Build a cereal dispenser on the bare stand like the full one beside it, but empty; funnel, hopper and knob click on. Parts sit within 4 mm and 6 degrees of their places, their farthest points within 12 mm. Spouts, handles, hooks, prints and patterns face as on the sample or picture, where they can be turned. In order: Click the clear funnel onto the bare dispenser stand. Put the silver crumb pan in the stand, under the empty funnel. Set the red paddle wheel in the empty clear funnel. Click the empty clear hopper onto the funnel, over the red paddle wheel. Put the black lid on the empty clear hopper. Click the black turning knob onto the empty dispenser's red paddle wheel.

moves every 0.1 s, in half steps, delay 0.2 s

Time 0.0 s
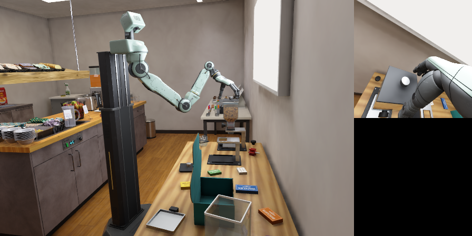C511 R593556698508600502585494448115t519487648i527625649m505626650r484626645e509567688

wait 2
Ri501500500m501500500r500488501
Ri502500500m502500500r500451492
Ri503500500m502500500r502430465
Rm502500500r503441438
Rr503473446
Rr501495471
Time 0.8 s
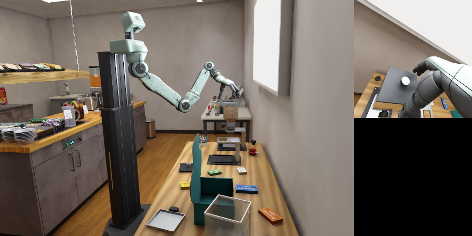C511 R593556698508600502585494448115t519487648i530625649m507626650r484562623e509567688

Rr500500491
Ri500499500
R496498495499498498500t500504501i500494501m500496500r500500499
R488496487498496494500t500507501i500493501m500493500
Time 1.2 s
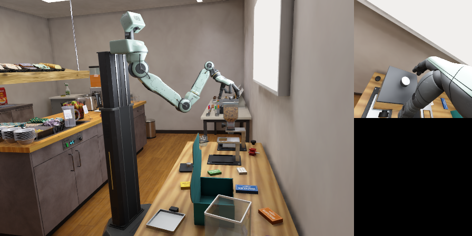C511 R593556698508600502585494448115t519487647i530625649m508626650r487548580e509567688

R472494474494494490500t500508501i500494500m500490500
R456490462491490482500t500506500i500496500m500495500
R438488465487484477500t500501500i500501500m501500500
R422486478484482476500t500514502i500493501m500494500r500501498
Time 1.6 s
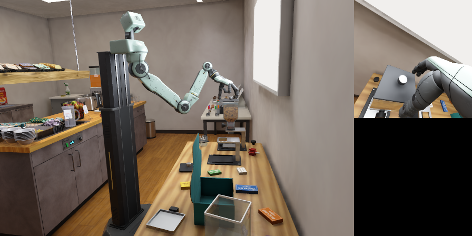C511 R591556695512599500586489451105t520494649i530617650m508619650r487548580e507570686

R411492504481480480500t500501500i500498500m500498500r500501500
R407502531481480484500t500510501i500496501m500495500r500500499
R411518553482478492500t500495499i501502499m500501500r500500501
R421538560483478500500
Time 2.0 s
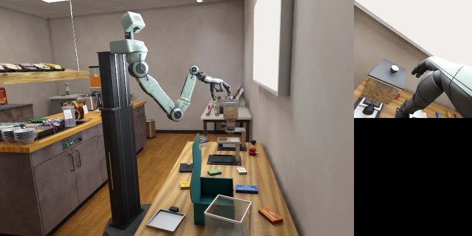C511 R573553690532594491588467467092t520502650i530613650m508614650r486549579e487585684

R439560553485476506500t500494499i500502499m500502500r500500501
R457582543486474512500
R472594533487474516500
R482602525490476517500
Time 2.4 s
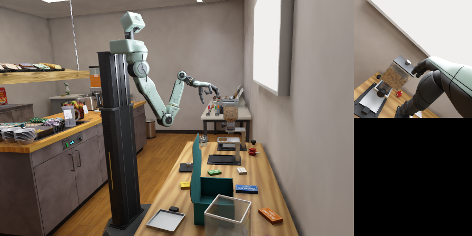C511 R558560701535593485592463485096t520499649i531614650m508614650r486549580e474592684

R486604523490476517500
R485602528490476517500
R481598534491476515500
R480596536490474513500
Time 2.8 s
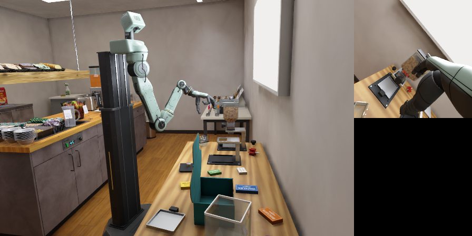C511 R553582707527595482596474506098t520498649i531615650m508615650r486549580e461597676

R480596536489474511500
R482598535490476508500
R483594528491478504500
R489586520490480502500
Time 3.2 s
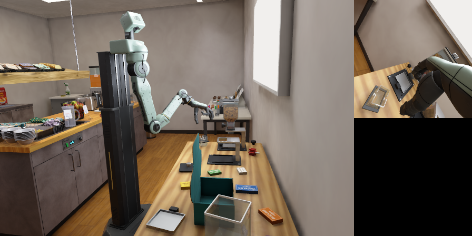C511 R549604714521595478595485526098t520498649i530615650m508615650r486549580e453600670

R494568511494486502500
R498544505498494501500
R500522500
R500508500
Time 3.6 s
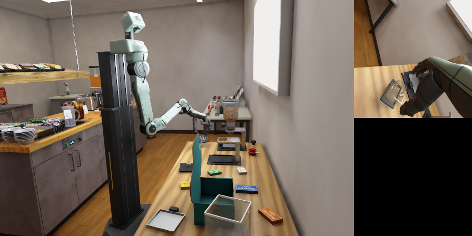C511 R546623719522594474591490540098t520498649i530615650m508615650r486549580e446601665

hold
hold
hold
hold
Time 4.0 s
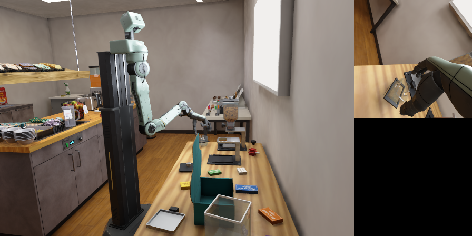C511 R546625719522594474591490541098t520498649i530615650m508615650r486549580e446601665

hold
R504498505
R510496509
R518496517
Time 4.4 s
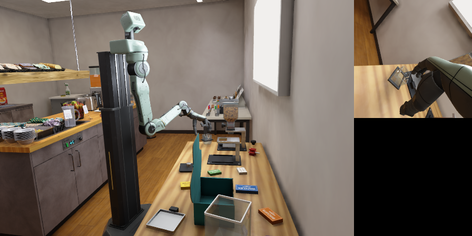C511 R546625719522594474591490541098t520498649i530615650m508615650r486549580e446601665

R522498521
R516502519
R512502514
hold
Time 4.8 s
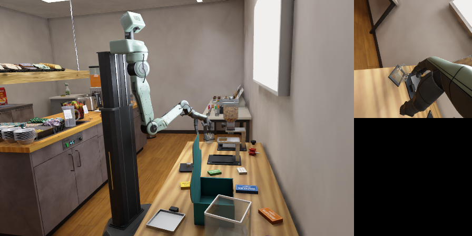C511 R550624723522594474591490540098t520498649i530615650m508615650r486549580e450600669

hold
hold
hold
hold
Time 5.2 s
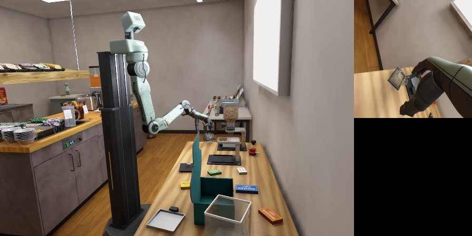C511 R551625724522594474591490541098t520498649i530615650m508615650r486549580e451600670

R507494508
R518490518
R533492534
R541498544
R535504538
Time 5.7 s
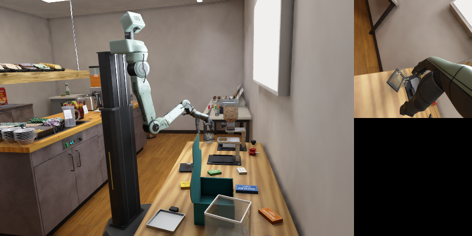C511 R553624726522594474591490540098t520498649i530615650m508615650r486549580e453600671

R522508523
R511506511
hold
hold
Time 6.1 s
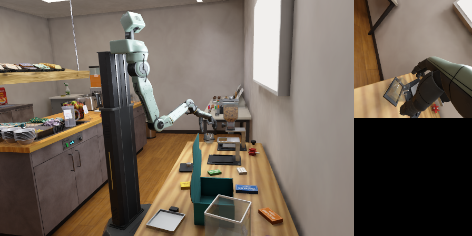C511 R560624734522594474591490540098t520498649i530615650m508615650r486549580e460597678

hold
hold
R500512500t500503500i500496500m500497500
R498526501t500505500i500494500m500495500
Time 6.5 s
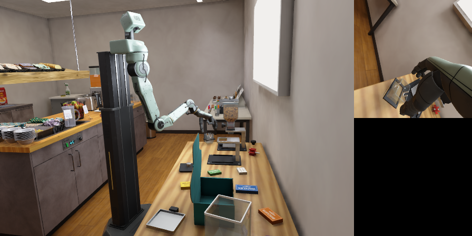C511 R561625734522594474591490540098t520498649i530615650m508615650r486549580e460597678

R497540499500502500500i500494500m500495500
R498548501t500504500i500494500m500495500
R498544501t500504500i500494500m500495500
R498532501t500504500i500494500m500495500
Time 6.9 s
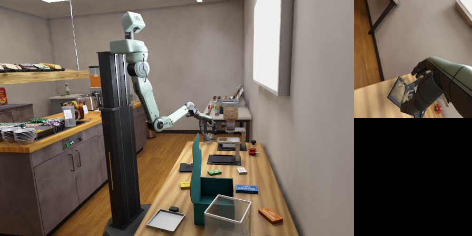C511 R560633734522594474591490540086t520503649i530607650m508609650r486549580e459598677

R500516500t500504500i500494500m500495500
Rt500504500i500494500m500495500
Rt500504500i500495500m500495500
Rt500504500i500495500m500495500
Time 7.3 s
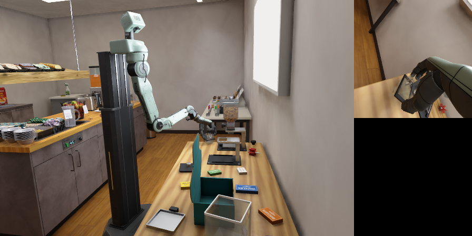C511 R560637734522594474591490540076t520507649i530601650m508603650r486549580e458598677

Rt500504500i500495500m500495500
Rt500504500i500495500m500495500
Rt500504500i500495500m500495500
Rt500499500i501500500m500495500
